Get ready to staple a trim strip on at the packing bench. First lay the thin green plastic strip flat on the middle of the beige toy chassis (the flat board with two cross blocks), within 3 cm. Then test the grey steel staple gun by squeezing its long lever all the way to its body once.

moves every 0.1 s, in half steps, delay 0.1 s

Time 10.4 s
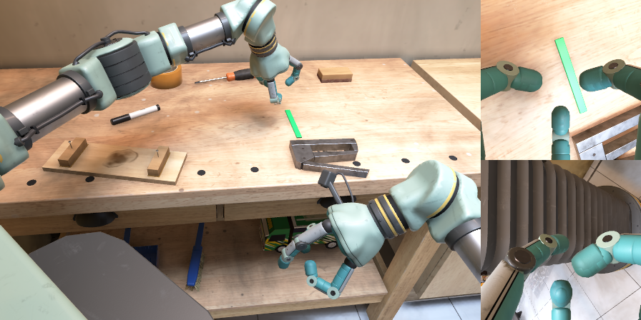C539 R520618329418557491557582506010t500500647i517509609m483510608e577589264 L526608448533588535585456529037t500526633i523487633m477487633e446568392

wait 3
L495496496
R496494499 L494494494
hold
hold
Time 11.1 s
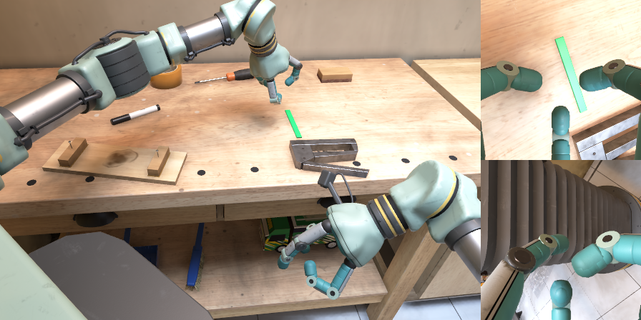C539 R520618329418557491557582506010t500500647i517509609m483510608e578588264 L525607448533588535585456529037t500526633i523487633m477487633e445568392

L496496499
hold
hold
L508502496498502493500t500506500i505497500m495497500
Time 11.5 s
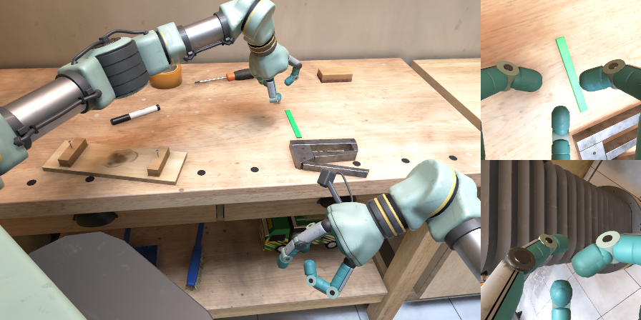C539 R520618329418557491557582506010t500500647i517509609m483510608e578588264 L525607448533588535585456529037t500526633i523487633m477487633e445568392

L519510494499502485500t500509505i508495505m492495505
L535520491498504476500t500508504i508496505m492496505
L546528491498506470500
L554530492496508464500
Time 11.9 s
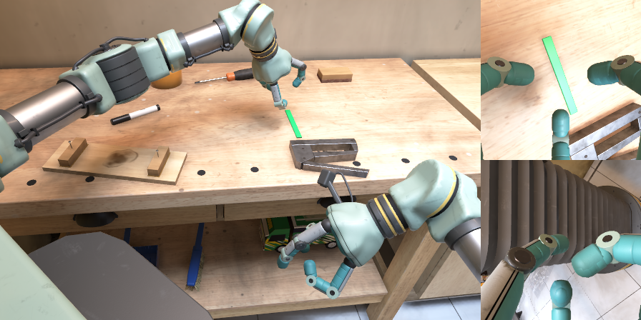C539 R520618329418557491557582506010t500500647i517509609m483510608e578588264 L530609447542584534581449528054t500535637i530482637m470482637e445571392

L558534491494508462500
L554532492496506463500
L548532492497506467500
L536534494498504476500t500501501
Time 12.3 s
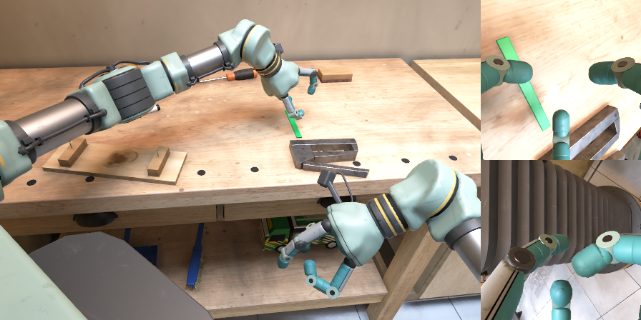C539 R520618329418557491557582506010t500500647i517509609m483510608e578588264 L542616446562573528568432526056t500535637i531482638m469482638e446583391

L525538496499504485500
L514538496
L506532496
L499518497
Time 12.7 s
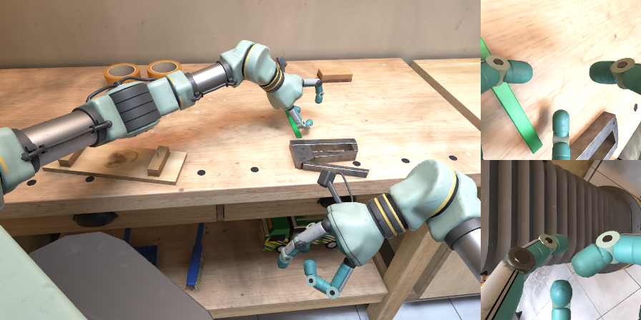C539 R520618329418557491557582506010t500500647i517509609m483510608e578588264 L546623446567569527564427526056t500536638i531482638m469482638e449588388

L497506497
hold
hold
L497496497t500507508i507496509m493496509
L499494497t500509508i509495509m491495509
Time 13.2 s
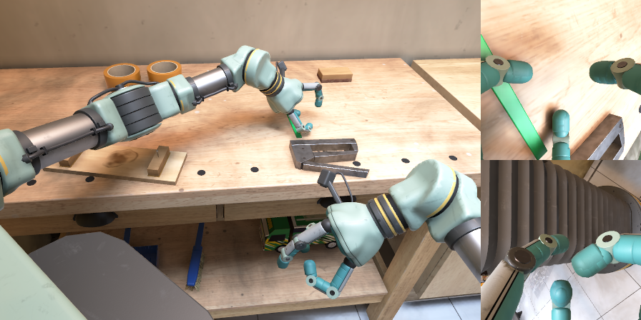C539 R520618329418557491557582506010t500500647i517509609m483510608e578588264 L546624446568569527564427525057t500536638i532482638m468482638e449589388

L501492498
Lt500503502i504497502m496497502
L499496497i503497501m497497501
L499496497t500502501
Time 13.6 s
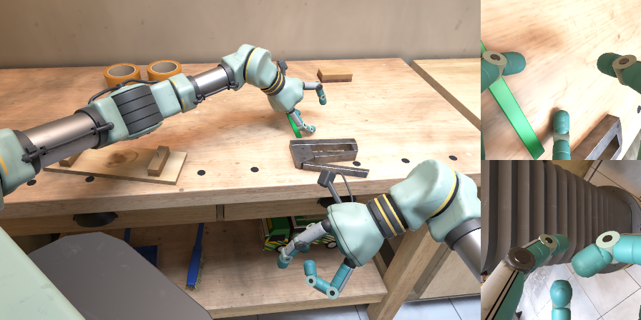C539 R520618329419557491557582506010t500500647i517509609m483510608e578588264 L547624446568569527564427525074t500545646i539478646m461478646e450588388

Li502497501
R496498499 L499498497t500501500
Li502498501m498498501
hold
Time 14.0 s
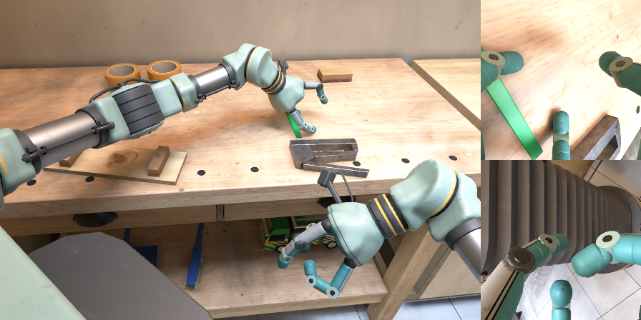C539 R520618329419557491557582506010t500500647i517509609m483510608e578588264 L547623446567569527564427525077t500547647i540477647m460477647e451587387

hold
L489500496
L481498493499500502500m499498500
L470500489498500506500i501498500
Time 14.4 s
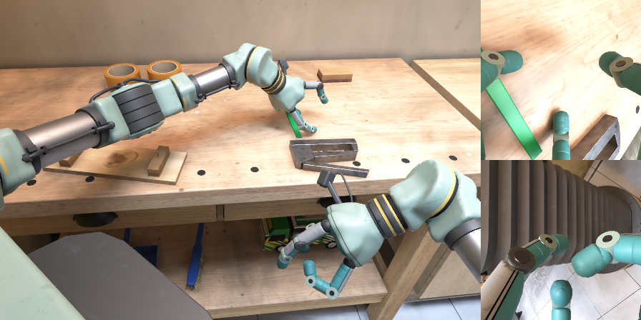C539 R520618329418557491557582506010t500500647i517509609m483510608e577588264 L546623446567569527564427525078t500547646i541477647m459477647e449588388

L463498485497500509500
L455500482494500511500
L450500480493500513500i500497499m500497500
L442500479495500515500
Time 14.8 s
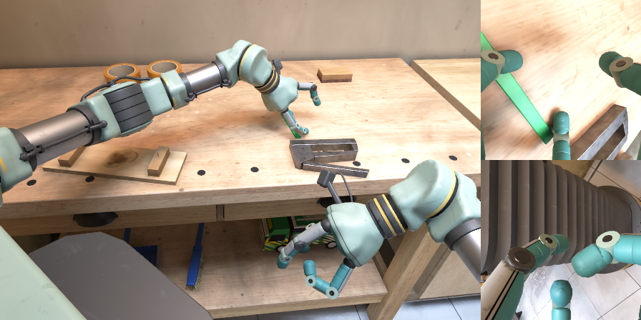C539 R520618329418557491557582506010t500500647i517509609m483510608e578588264 L540623443563573525568432527078t500547646i541477647m459477647e442588391

L434500476494500517500
L428500474491500518500i500498500
L427500474491500520500m500497500
L427500474491500520500
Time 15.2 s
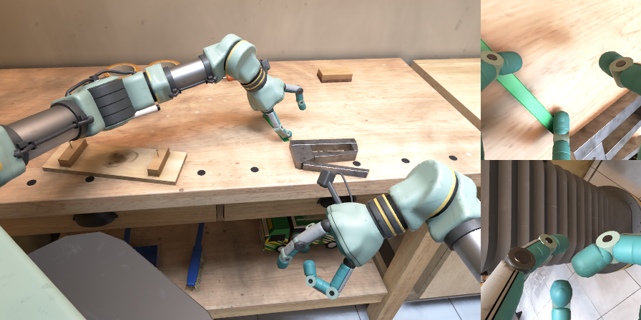C539 R520618329418557491557582506010t500500647i517509609m483510608e578588264 L530624440556580522574439530078t500547646i541476646m459477647e435588394

L427500472493500521500
L431500473493500519500
L439500476494500517500e469494508
L447500481493500514500
